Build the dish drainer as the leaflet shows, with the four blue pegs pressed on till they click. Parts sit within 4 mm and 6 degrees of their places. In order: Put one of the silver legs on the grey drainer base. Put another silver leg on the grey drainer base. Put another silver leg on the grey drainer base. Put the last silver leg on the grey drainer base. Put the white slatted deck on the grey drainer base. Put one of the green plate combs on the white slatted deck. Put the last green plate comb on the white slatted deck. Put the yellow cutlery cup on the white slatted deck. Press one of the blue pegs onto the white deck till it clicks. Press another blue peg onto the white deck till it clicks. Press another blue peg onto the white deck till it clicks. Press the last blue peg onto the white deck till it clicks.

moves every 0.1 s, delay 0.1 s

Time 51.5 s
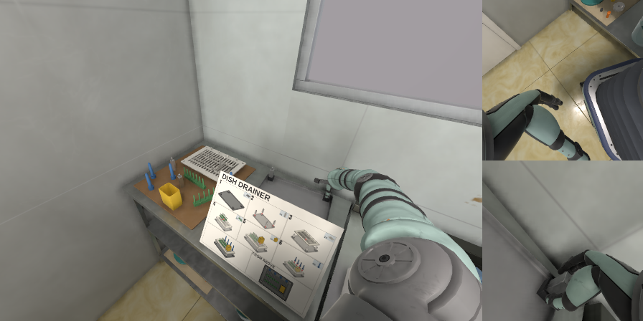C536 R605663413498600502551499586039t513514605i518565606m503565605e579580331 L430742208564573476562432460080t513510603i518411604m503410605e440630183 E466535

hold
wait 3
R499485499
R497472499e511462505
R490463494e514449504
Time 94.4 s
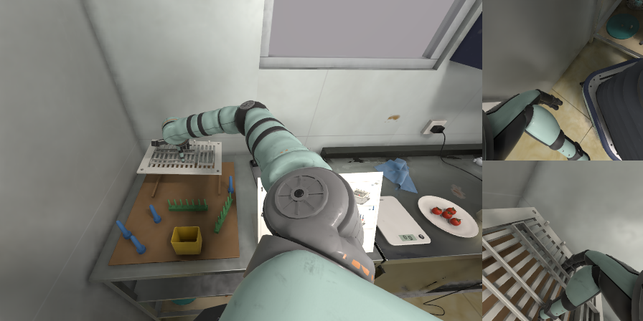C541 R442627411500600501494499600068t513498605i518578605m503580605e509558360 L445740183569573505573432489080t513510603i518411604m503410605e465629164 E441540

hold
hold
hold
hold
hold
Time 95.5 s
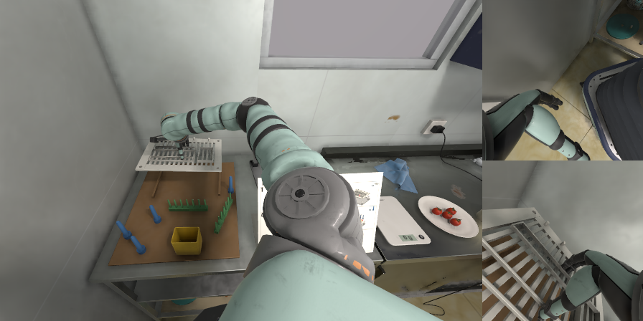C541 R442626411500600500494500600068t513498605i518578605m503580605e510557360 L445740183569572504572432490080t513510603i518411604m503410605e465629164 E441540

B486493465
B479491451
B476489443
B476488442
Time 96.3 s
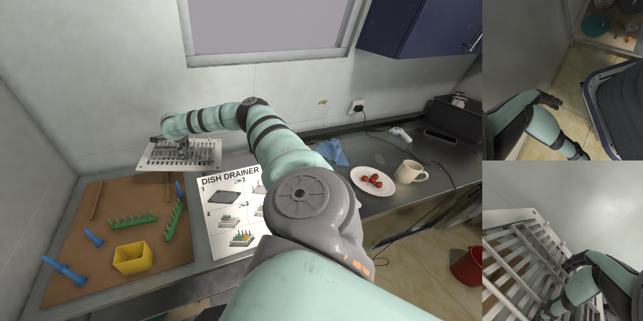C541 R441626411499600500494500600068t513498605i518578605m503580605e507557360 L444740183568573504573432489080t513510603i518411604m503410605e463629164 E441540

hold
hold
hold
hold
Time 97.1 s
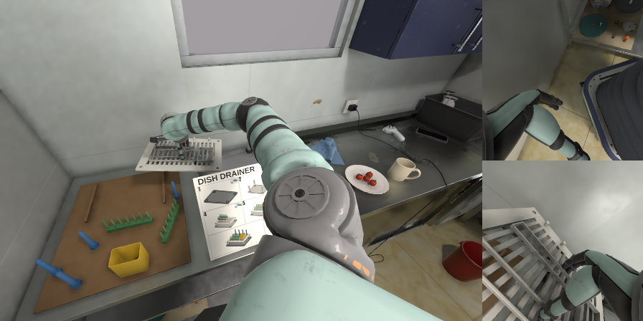C541 R442626411500600500494500600068t513498605i518578605m503580605e509558360 L445740183569573504573432490080t513510603i518411604m503410605e464629164 E441540

R511497503
R523497508500498500500
R535497513501495499500t502515502i500486501
R543496516501493499500
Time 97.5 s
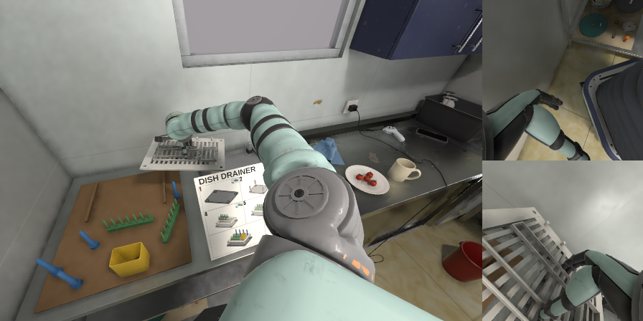C541 R447626413500600500493500600068t513498605i518578605m503580605e514557361 L445740183569572504572432489080t513510603i518411604m503410605e465629164 E441540

R547496517501491499500
R548497518501490498500
R548497519501490498500
R547499518501491498500
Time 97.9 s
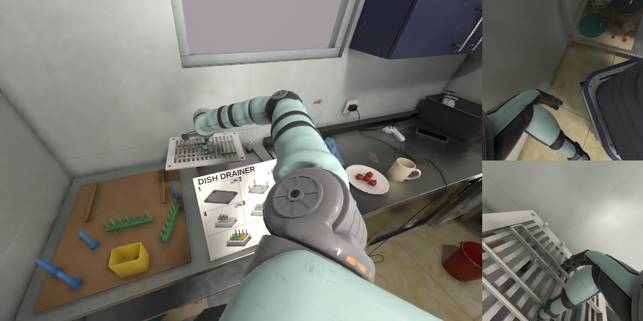C541 R469626422503600502478498597069t514497605i518578606m503579605e532552361 L445740183569573504573432490080t513510603i518411604m503410605e464629164 E441540

R547505517501491498500
R544513516501490498500
R534523513501491499500
R522531508501494499500
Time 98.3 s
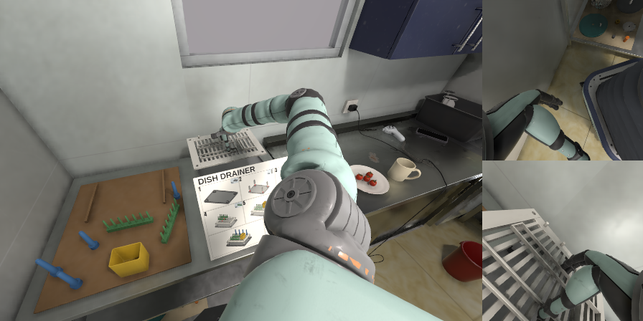C541 R489631430505600504463498593069t514497605i518578606m503579605e540553359 L445740183569573504573432489080t513510603i518411604m503410605e464629164 E441540

R511529503500497499500
R504521500
R501510499e493506501
R500501498501500500500
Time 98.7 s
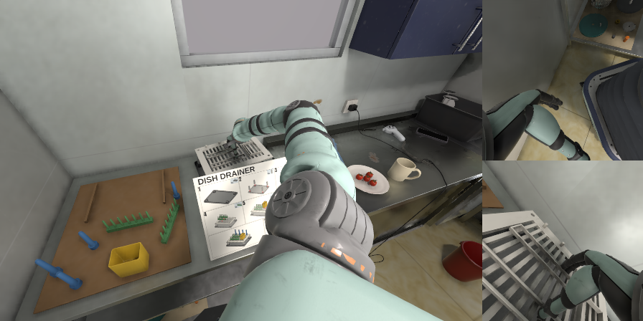C541 R493644432506600504459499591069t514497605i518578606m503579605e537559359 L445740183569572504572432490080t513510603i518411604m503410605e464629164 E441540

R500497498
Rt500516502i499486500
hold
R500498500
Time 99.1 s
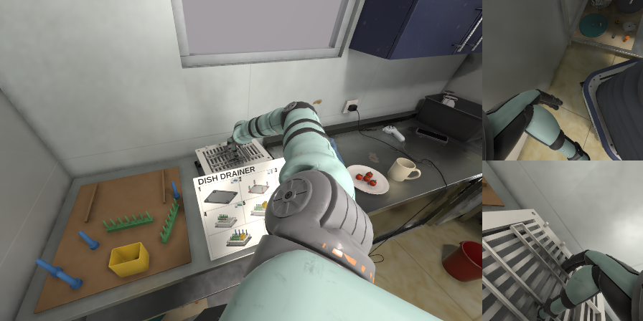C541 R493644432505600505459498591069t514497605i518578606m503579605e537559360 L445740183569573504573432489080t513510603i518411604m503410605e464629164 E441540

R500499500500499500500
R500499500500499501500
R500500500
R500502499
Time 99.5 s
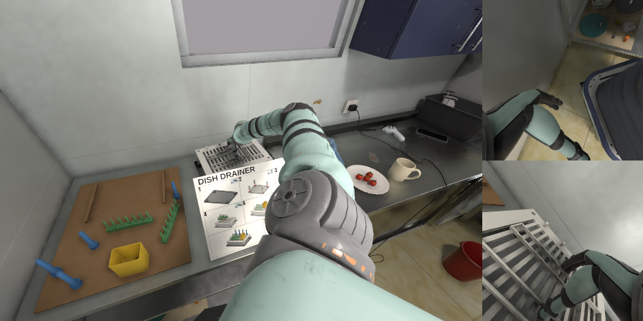C541 R493645433505600505458498591069t513497605i518578606m503579605e536560360 L445740183569573504572432490080t513510603i518411604m503410605e464629164 E441540

R500505498
R500506498
R500506499
R500506499
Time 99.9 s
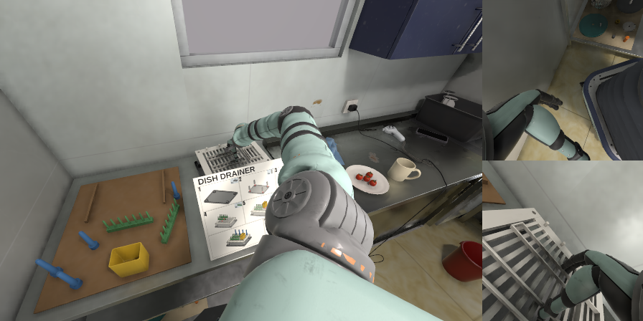C541 R493648432505600505458498591069t513497605i518578606m503579605e535563360 L445740183569573504573432489080t513510603i518411604m503410605e464629164 E441540

R500505498
hold
R501498499
hold
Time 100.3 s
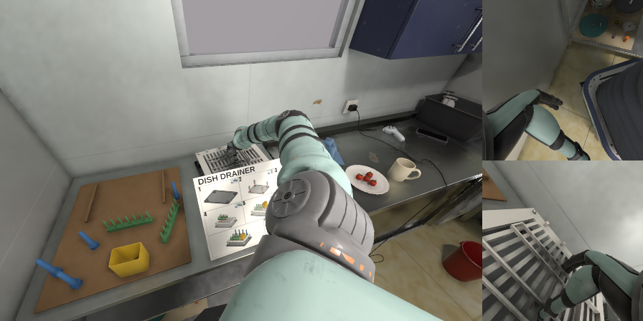C541 R493651433505600505458498591069t513497605i518578606m503579605e534565360 L445740183569573504572432489080t513510603i518411604m503410605e464629164 E441540

hold
R500499499t500512501i499489500
Rt500504501i500496500m500499500
Rt500499500i500501500m500501500
Rt500499500i500501500m500502500
Rt500499500i500502501m500503500
Rt500498499i500502500m500503500
Ri500503500m500504500
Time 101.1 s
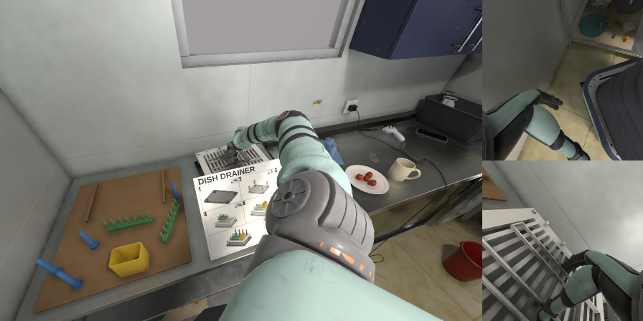C540 R493651433505600505459498591073t513495605i518581606m503581605e534565360 L445740183569573504573432489080t513510603i518411604m503410605e464629165 E441540

R500498499t500498499i500502500m500504500
hold
Rm500502500
hold
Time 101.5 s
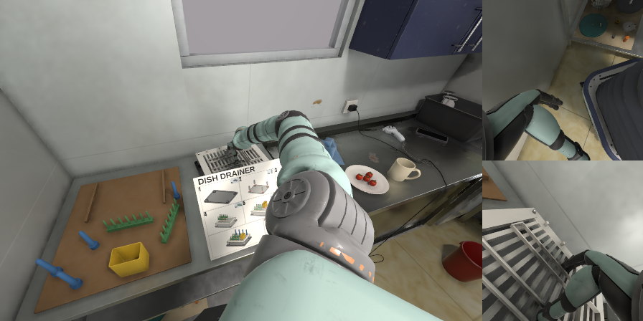C541 R493651433505600505459498591079t513493604i518583606m503586605e534565360 L445740183569573504573432489080t513510603i518411604m503410605e464629164 E441540

hold
Rm500499500
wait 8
Rt500499500i500503499m500503500
Ri500504499
Rt499499500
hold
R500496499i500501500
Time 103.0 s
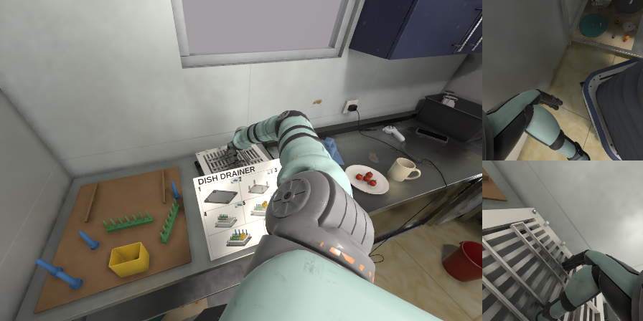C541 R493651433505600505459498591080t513491604i518587605m503588605e534565360 L445740183569573504573432489080t513510603i518411604m503410605e464629164 E441540

R500486498
R496477497t500505501i500496501m500498500
R482478493t500510501i500490501m500492500
R467484488499500500500t500513500i500488500m500488500
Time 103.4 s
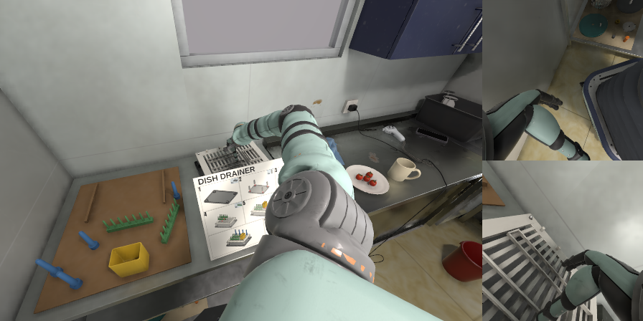C541 R490644432505600505459497591075t513496605i518582606m503585605e535560360 L445740183569573504573432489080t513510603i518411604m503410605e464629164 E441540

R457490485t500510500i500490500m500488500
R452496483500501500500t500509500i500491500m500488500
R451498483500502501500t500505500i500490500m500488500
R451498483499502501500t500505500i500498500m500500499
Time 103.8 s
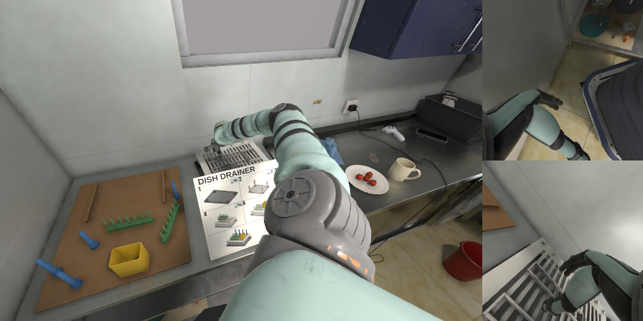C541 R470642425504600504460498592048t513508605i518569606m503569606e527562361 L445740183569573504573432489080t513510603i518411604m503410605e465629164 E441540

R452498482t500501500m500499500
R452497480500502501500t500503500i500497500m500497500e467506498
R453497477500502501500t500503499i500496499
R455498475500502501500t500504500
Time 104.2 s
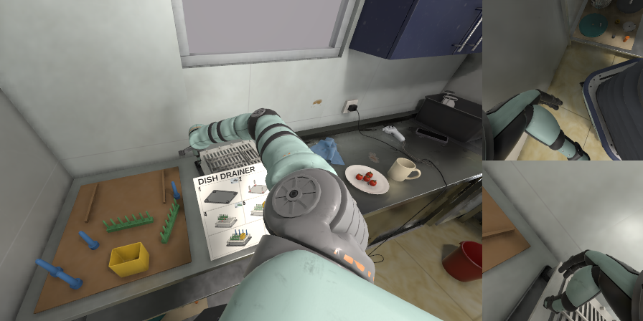C541 R451642418503600503462499593044t513511605i518567606m503567605e516565360 L445740183569573504572432489080t513510603i518411604m503410605e465629164 E441540

R457498472500502501500t500504500i500498500m500498500
R459498469t500510499i500494499m500496499
R461497467500502501500t500501500i500499500m500499500
R464498464t500498500i500501500m500501500
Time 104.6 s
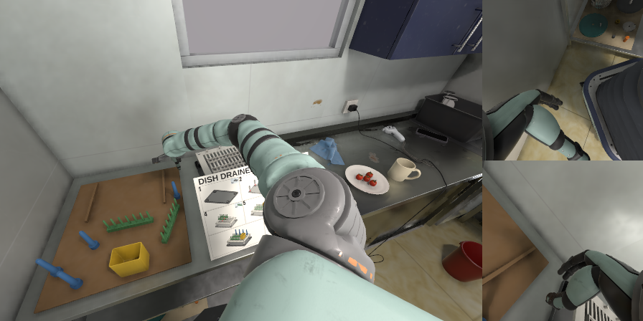C541 R430642404502600502466499594031t513518604i518562605m503563605e501568356 L445740183569572504572432489080t513510603i518411604m503410605e465629164 E441540

R467498461499502501500e475501491
R469499458
R472498456500502500500
R475498455500502500500
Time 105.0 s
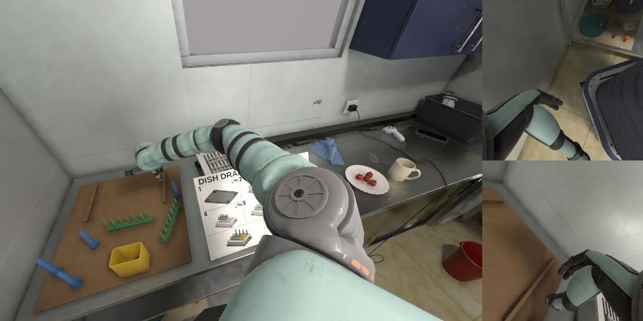C540 R415642386502600502468499595037t513514604i518564605m503565605e491569352 L445740183569572504572432489080t513510603i518411604m503410605e465629164 E441540

R476498454499502501500
R477499454e477502486
R477499454499501500500
R478499455500502500500
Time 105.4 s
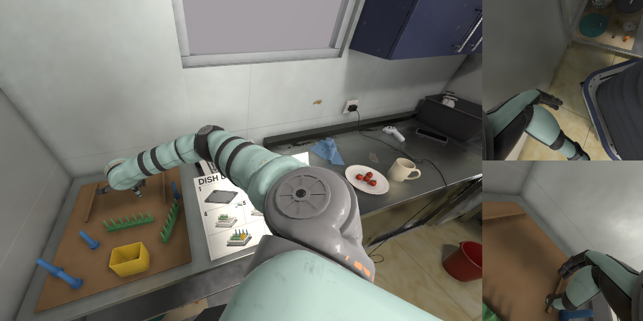C540 R404642366501600500471500596037t513514604i518564605m503565605e481571346 L445740183569572505572432489080t513510603i518411604m503410605e465629165 E441540

R480504459
R483510465
R490515478499500501500
R497517491
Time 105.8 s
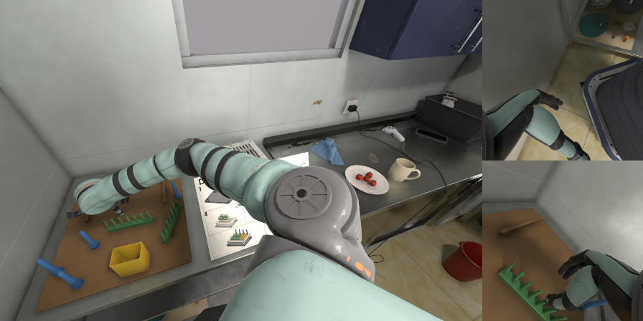C540 R397646352501600500472500596038t513514604i518564605m503565605e474574340 L445741183569572505572432489080t513510603i518411604m503410605e465629165 E441540

R500510497
hold
hold
hold
R501499500
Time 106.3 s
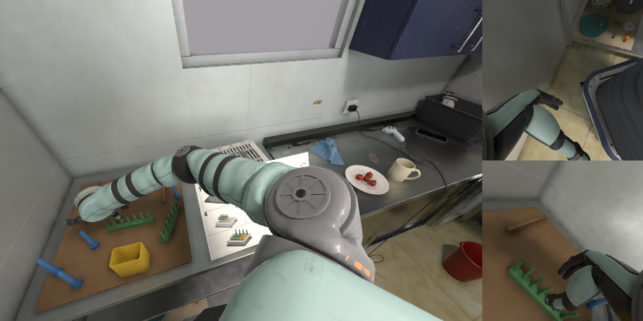C540 R396650351500600500472500596038t513514604i518564605m503565605e472577337 L445740183569572505572432489080t513510603i518411604m503410605e465629165 E441540

hold
R501505500
R501515500
R501524500t500501500i500499500m500499500
R501529499t500505500i500497500
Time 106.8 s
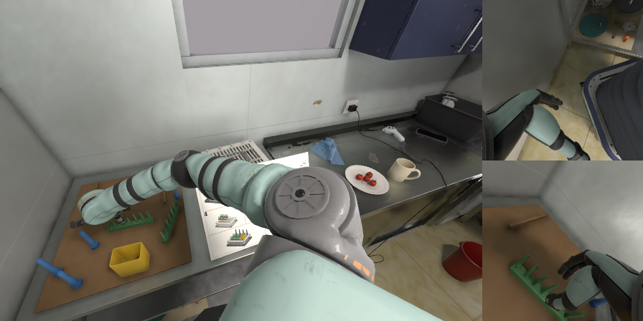C540 R396655351500600500472500596038t513514604i518564605m503565605e472579335 L445740183569572505572432489080t513510603i518411604m503410605e465629165 E441540

R501528499501500500500t500502500i500498500m500498500
R501522499t500502500m500499500
R501514499t500505499i500497500m500497500
R501505500t500501500i499500500m501500500
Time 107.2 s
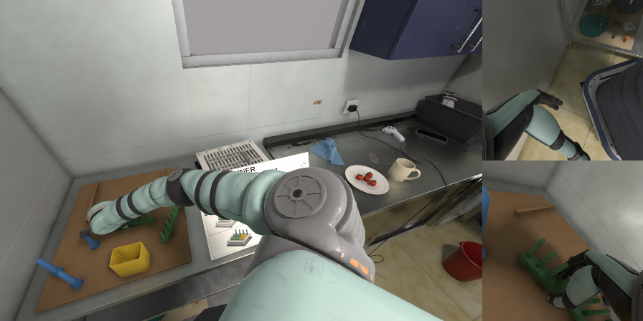C540 R397667351501600500472500596031t513518604i518562605m503563605e469587326 L445740183569572505572432489080t513510603i518411604m503410605e465629165 E441540

Rt500504500i500497500m500499500
Rt500499500i500500501m500499500
Rt500504500i500496500m500495500
Ri500495500
Ri500494499m500495500
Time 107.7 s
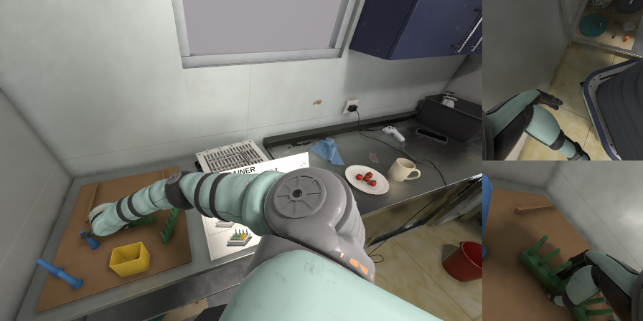C540 R396668351500600500472500596025t513521604i518559606m504559605e469588326 L445740183569572505572432489080t513510603i518411604m503410605e465629165 E441540

Rt500503500i500495500m500495500
Rt500503500i500495500m500495500
Rt500503500i500496500m500495500
Rt500504500i500499500m500495500
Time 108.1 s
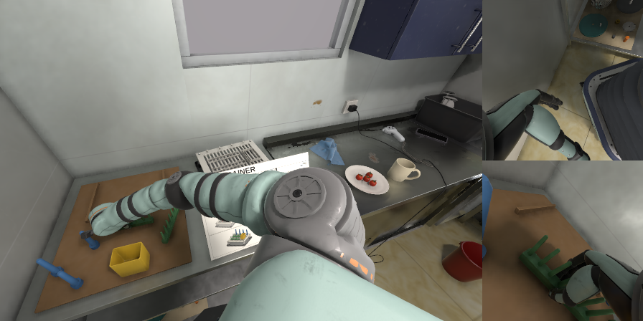C540 R397668351500600501472500596017t513524604i518553605m504554605e469588326 L445740183569572505572432489080t513510603i518411604m503410605e465629165 E441540

Rt499500500i500499500m500499500
Rt500504499i500496499m500499499
Rt501509498i500493498m500498499
Rt501511496i500492497m500497498
Rt501511497
Rt501511497i499492498m500496499
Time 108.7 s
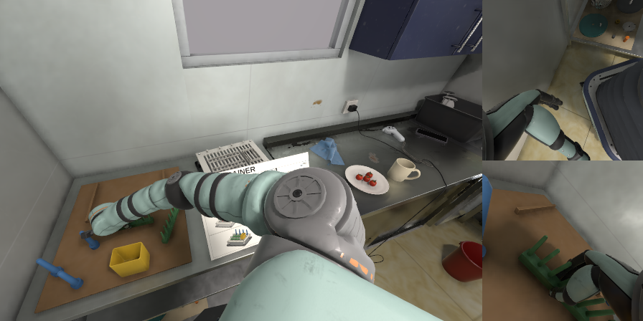C540 R397668351500600500472500596014t513525604i518551605m504552605e469588326 L445740183569572505572432489080t513510603i518411604m503410605e465629165 E441540

Rm500496499
hold
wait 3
R502499500
R502499501
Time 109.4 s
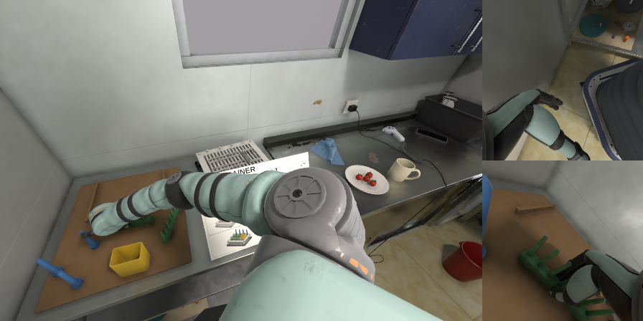C540 R397668351500600501472500596014t513525604i517551606m503552605e469588326 L445740183569572505572432489080t513510603i518411604m503410605e465629165 E441540

hold
hold
R502487500e501490511
R502474501
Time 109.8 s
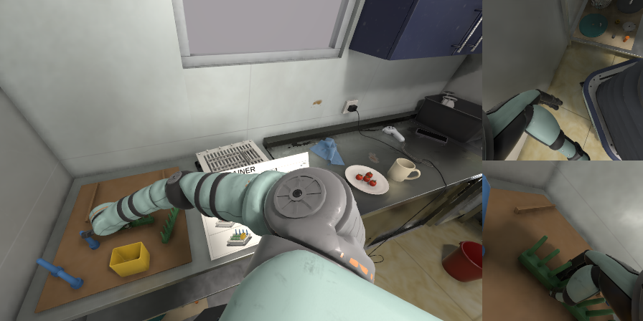C540 R397666351500600501472500596014t513525604i517551606m503552605e469586328 L445740183569572505572432489080t513510603i518411604m503410605e465629165 E441540

R503461503
R505451505
R510447509
R516449514499499500500e520468531
